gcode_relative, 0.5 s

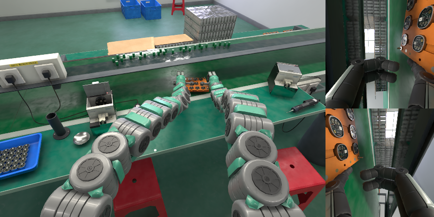R 1051 -250 102, 99 9 -8, 7 5 100, 32, tips 0 -70 144, 12 -21 106, -12 -21 106. L 1044 -57 102, 100 1 -7, -7 4 -100, 33, tips 0 71 144, 12 21 107, -12 21 107. Camera 32 4 749, 72 4 -69, 5 -100 0

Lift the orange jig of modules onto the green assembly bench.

T1 G91 G1 X-1.7 Y-0.2 Z1.0 A0.0 B0.0 C0.0 S17.6
T2 G91 G1 X-1.8 Y1.0 Z1.1 A0.3 B0.1 C-0.1 S18.1
